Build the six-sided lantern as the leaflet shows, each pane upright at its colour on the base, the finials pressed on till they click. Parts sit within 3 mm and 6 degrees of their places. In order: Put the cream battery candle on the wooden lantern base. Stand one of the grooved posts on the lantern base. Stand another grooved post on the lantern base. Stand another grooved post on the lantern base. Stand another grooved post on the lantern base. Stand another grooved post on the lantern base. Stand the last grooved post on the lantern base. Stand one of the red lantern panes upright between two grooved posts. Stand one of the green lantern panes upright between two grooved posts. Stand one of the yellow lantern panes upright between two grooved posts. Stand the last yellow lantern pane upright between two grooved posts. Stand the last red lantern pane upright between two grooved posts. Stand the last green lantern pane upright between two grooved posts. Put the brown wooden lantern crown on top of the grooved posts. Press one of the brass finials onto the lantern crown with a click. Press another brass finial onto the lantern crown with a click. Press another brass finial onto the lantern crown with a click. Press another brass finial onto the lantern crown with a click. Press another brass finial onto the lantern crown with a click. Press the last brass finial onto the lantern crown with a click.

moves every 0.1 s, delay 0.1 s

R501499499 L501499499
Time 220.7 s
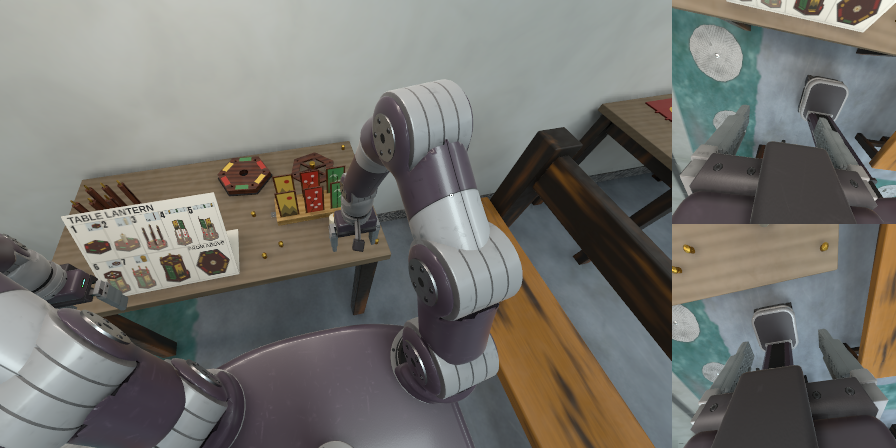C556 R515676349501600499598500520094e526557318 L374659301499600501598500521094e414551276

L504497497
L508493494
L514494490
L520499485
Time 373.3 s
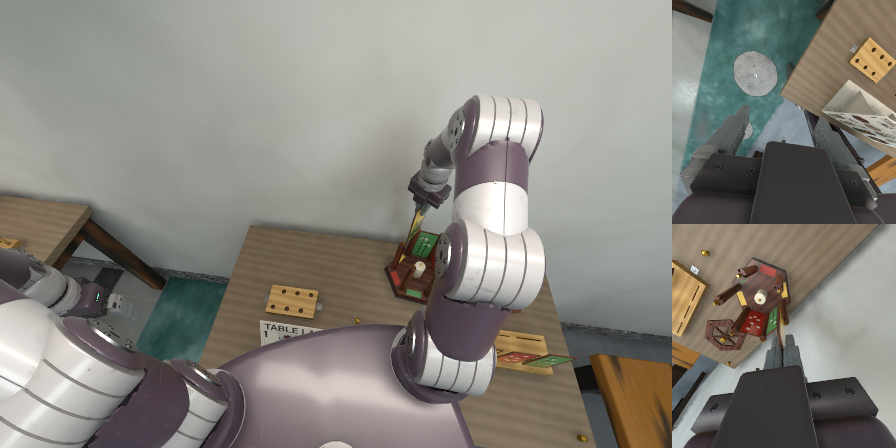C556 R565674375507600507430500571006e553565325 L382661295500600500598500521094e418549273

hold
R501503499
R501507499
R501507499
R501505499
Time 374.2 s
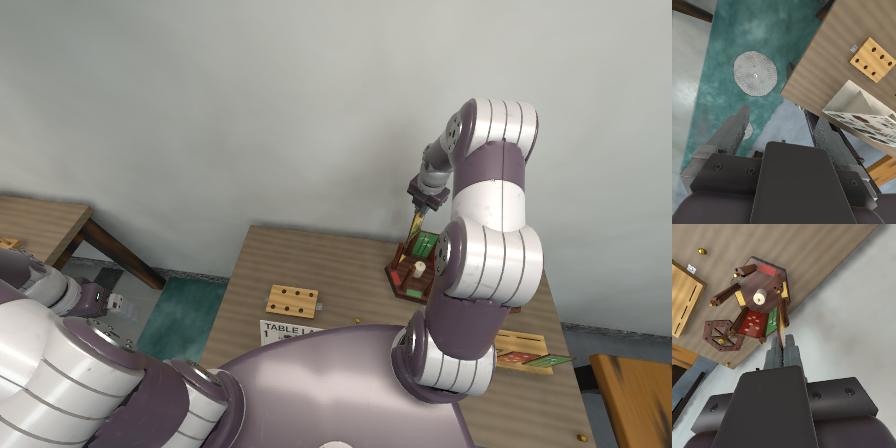C556 R566677376507599507430500571006e553567327 L382662295500600500598500521094e418549273

hold
hold
R501496498
R500489498
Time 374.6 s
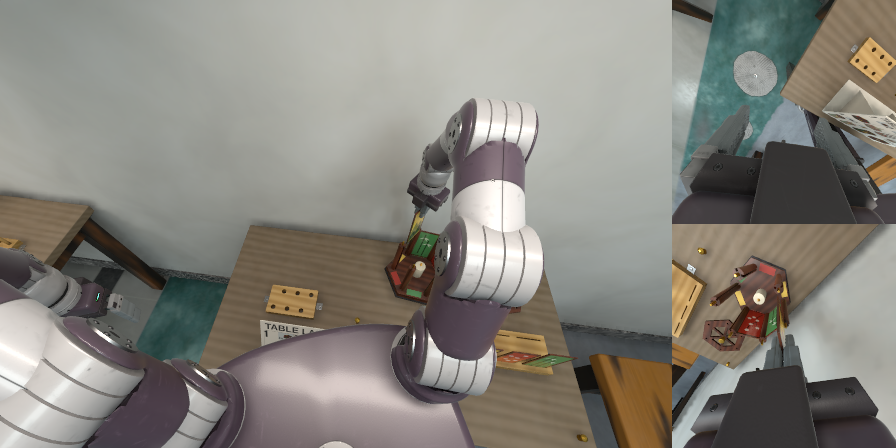C556 R566677376507599507430500571006e553567327 L382662295500600500598500521094e418549273

R501489499
R500494499
hold
hold
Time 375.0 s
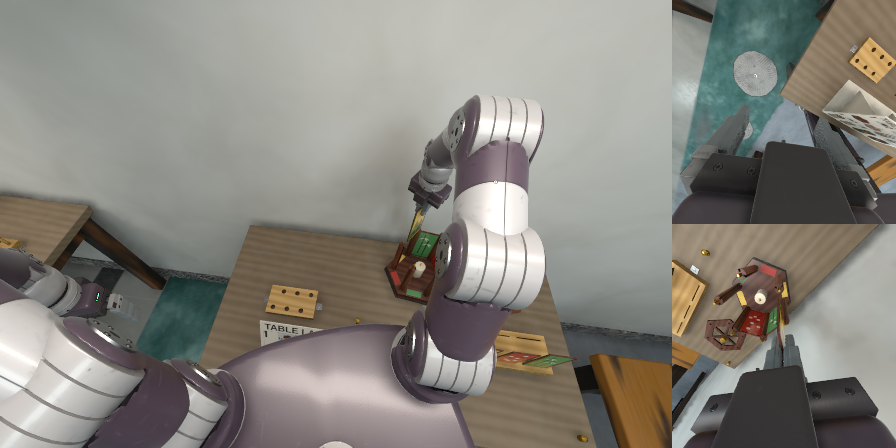C556 R565674375507600507430500571006e553565325 L382661295500600500598500521094e418549273

hold
hold
hold
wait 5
R501503499
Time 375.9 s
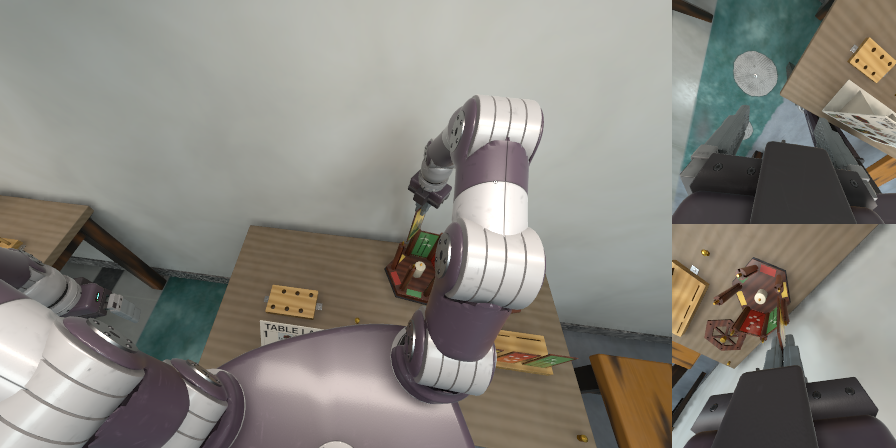C556 R565674375507600507430500571006e553565325 L382661295500600500598500521094e418549273

R501507499
R501508499
R501505499
R500504498
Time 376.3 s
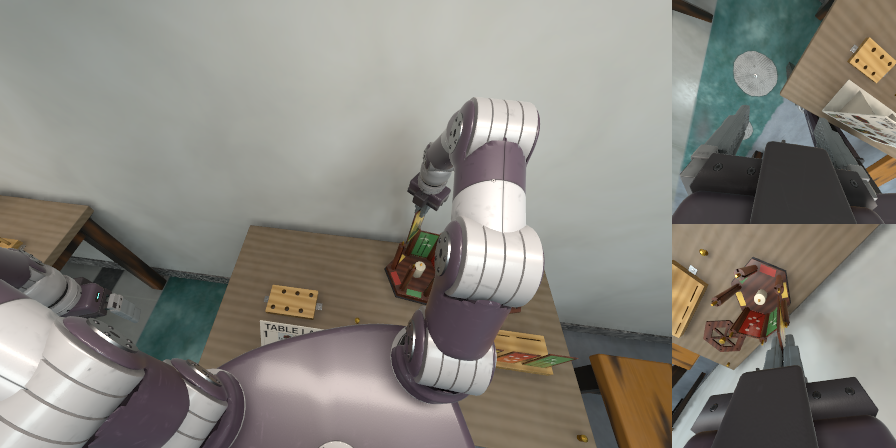C556 R565677375507600507430500571006e553566326 L382661295500600500598500521094e418549273

R500504498
hold
hold
hold
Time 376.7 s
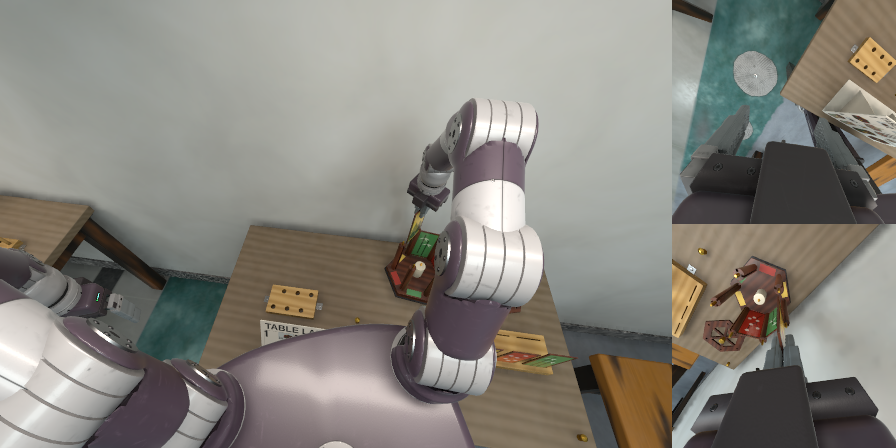C556 R566677376507599507430500571006e553567327 L382662296500600500598500521094e418549274

R501496499
R501489498
R501488499
hold
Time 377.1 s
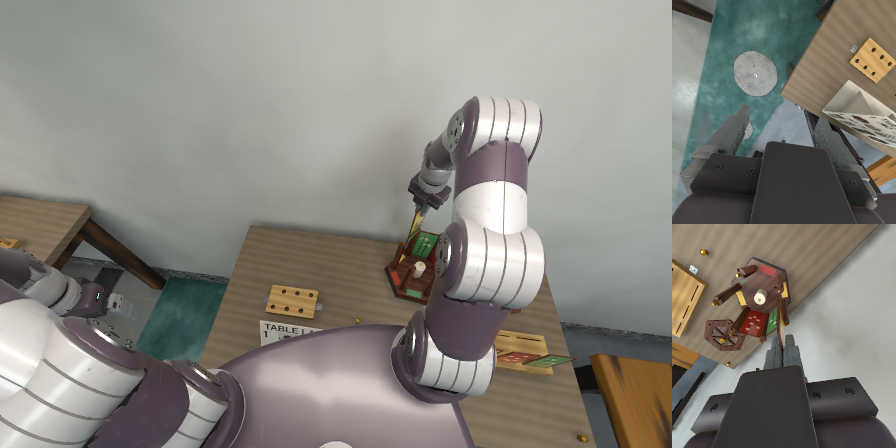C556 R565674375507600507430500571006e553566325 L382661295500600500598500521094e418549273

hold
hold
hold
hold
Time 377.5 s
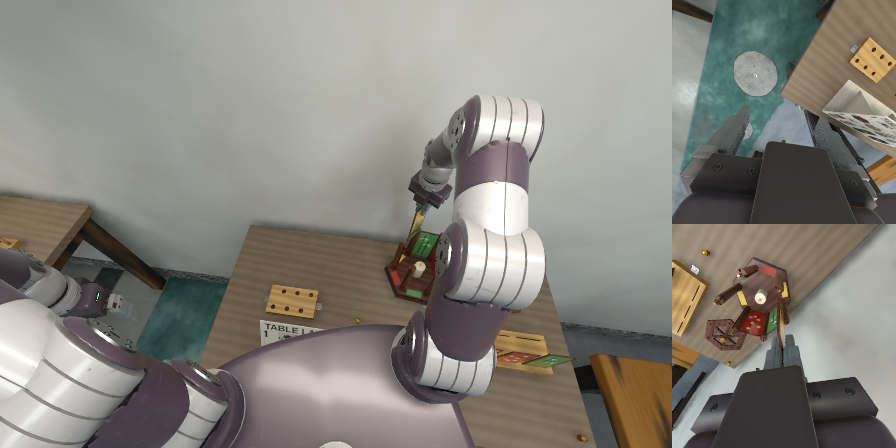C556 R566674375507600507430500571006e553565325 L382661295500600500598500521094e418549273

hold
hold
hold
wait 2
R499499499500500503500
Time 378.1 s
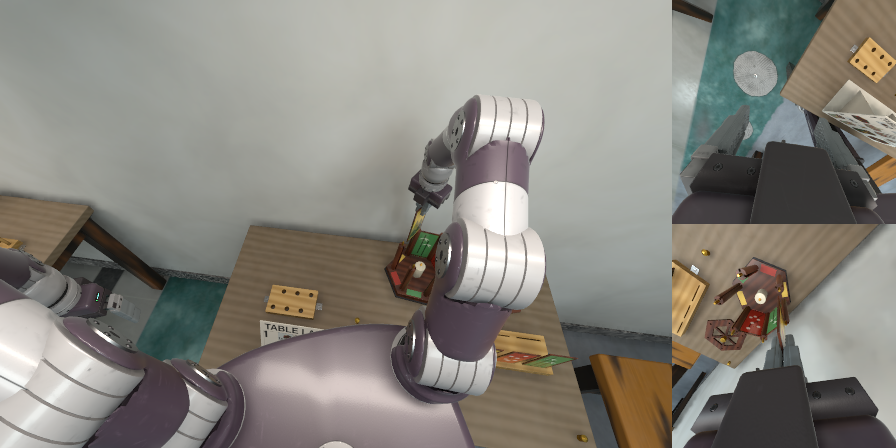C556 R565674375507600507430500571006e553565325 L382661295500600500598500521094e418549273

R499498499499501506500
R500498499
R500499499500500502500
hold
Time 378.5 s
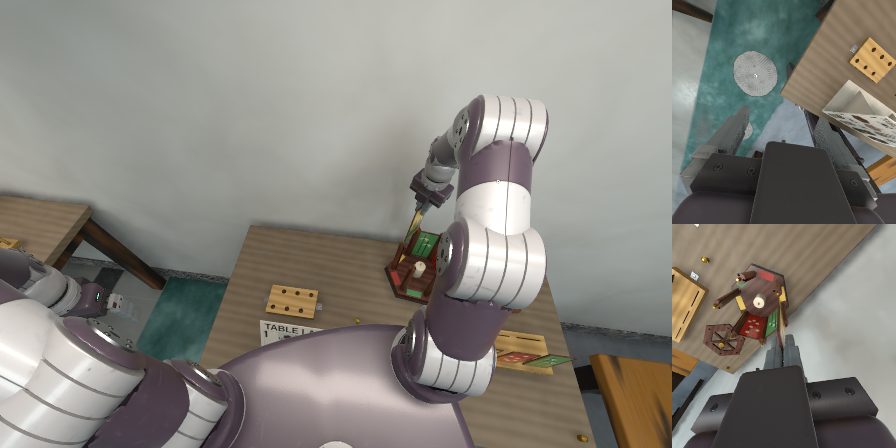C556 R565673375502600506430497572006e554565325 L382661295500600500598500521094e418549273

hold
R500499499
hold
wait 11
R501499498
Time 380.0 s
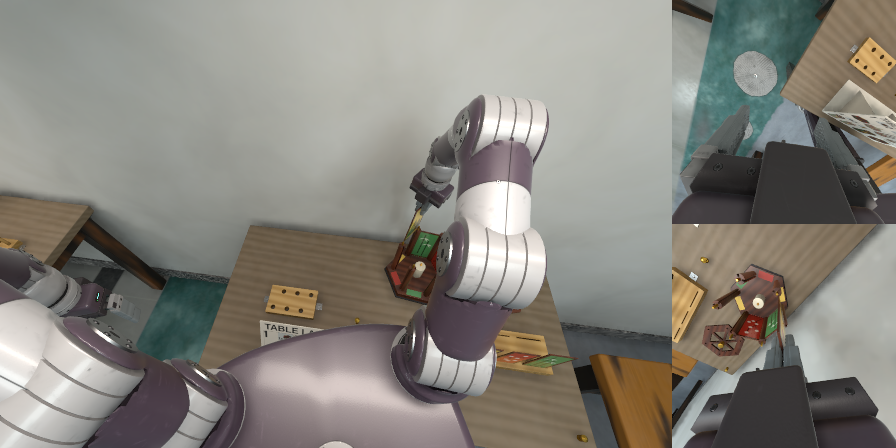C556 R565673375501600506430497572006e554565325 L382661295500600500598500521094e418549273

hold
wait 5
R500502500500500499500
R501504500499499498500
R501504500
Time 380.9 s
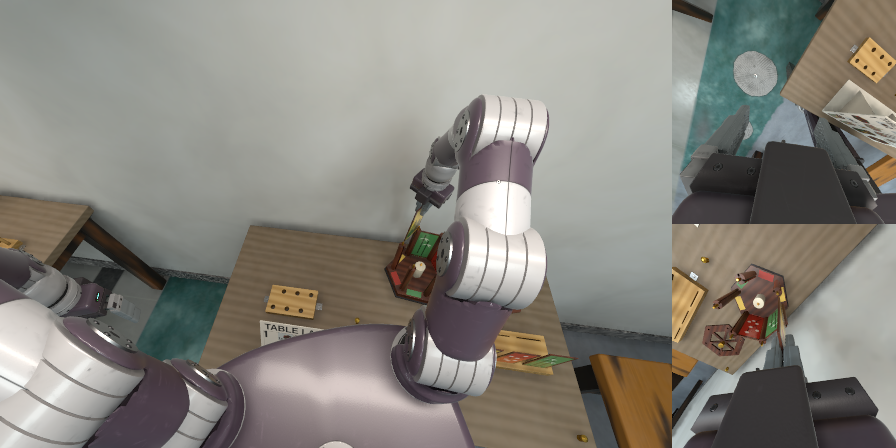C556 R565674375502600506430497572006e554565325 L382661295500600500598500521094e418549273

R500504499500500500500
R500504499
R501504499
R501503499
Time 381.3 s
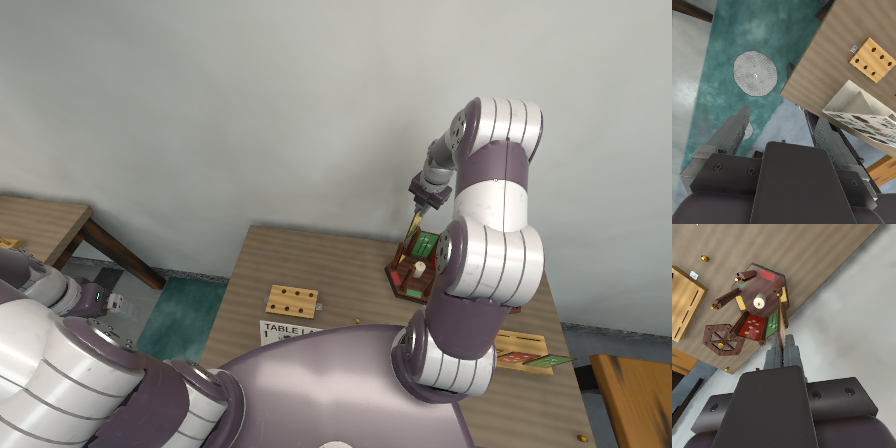C556 R565676375503600505430498571006e554567327 L382661295500600500598500521094e418549273

R500503499
R500502499
hold
hold
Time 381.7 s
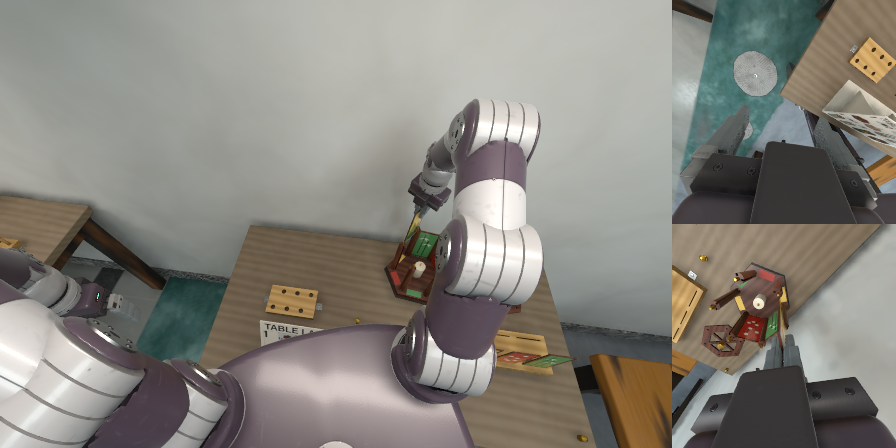C556 R565678376503600505430498571006e554568327 L382661295500600500598500521094e418549273

hold
R500511499
R501524499
R501534499
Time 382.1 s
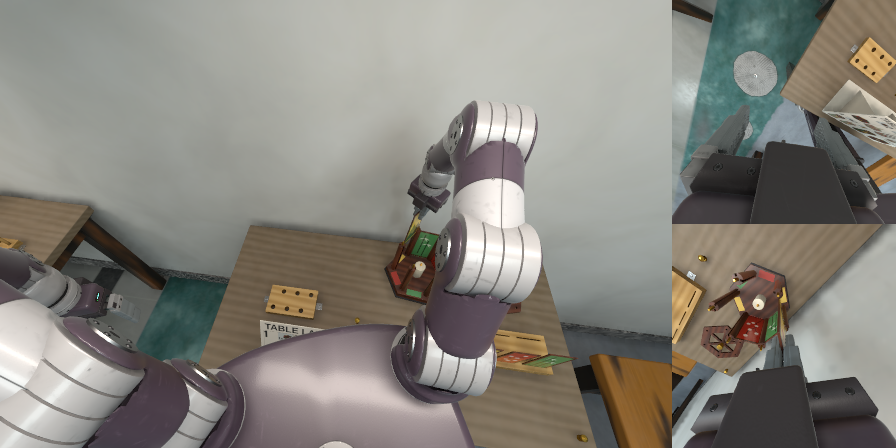C556 R565681376502600505430498571006e555569328 L382661295500600500598500521094e418549273

R501538499
R500540499
R500540499
R500540499
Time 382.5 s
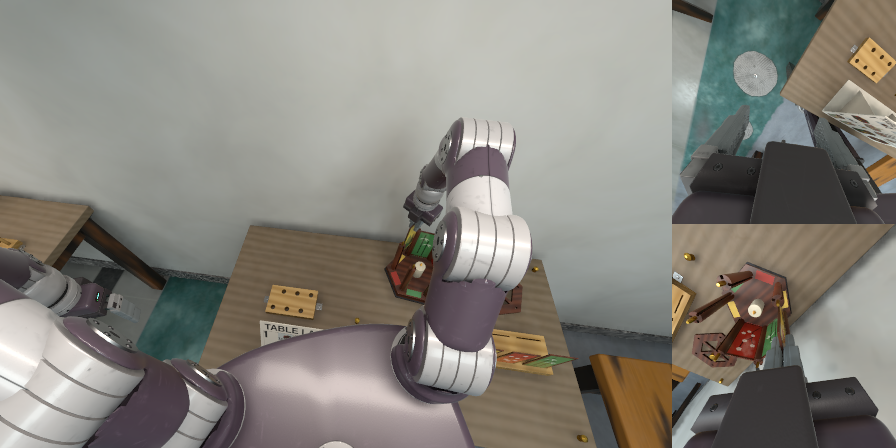C556 R565697375502600504430499571006e556580334 L382661295500600500598500521094e418549273

R500540499
R501535499
R501528499
R500520499
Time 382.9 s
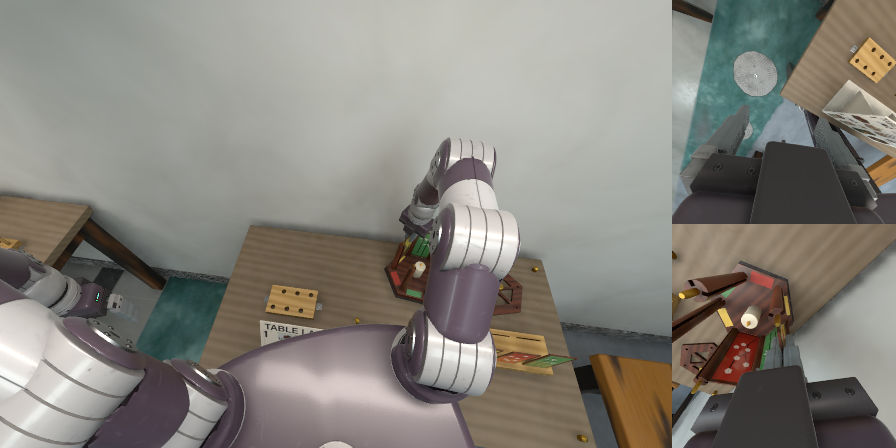C556 R565713375502600504430498571006e557593340 L382661295500600500598500521094e418549273

R500514499
R500507499
hold
hold
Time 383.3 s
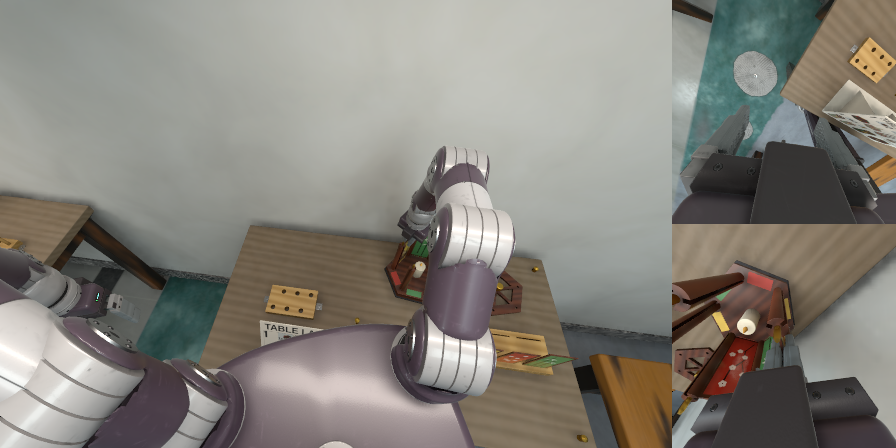C556 R565719375502600505430498571006e557599341 L382661295500600500598500521094e418549273

R500500499500500500514
hold
R501499500
hold
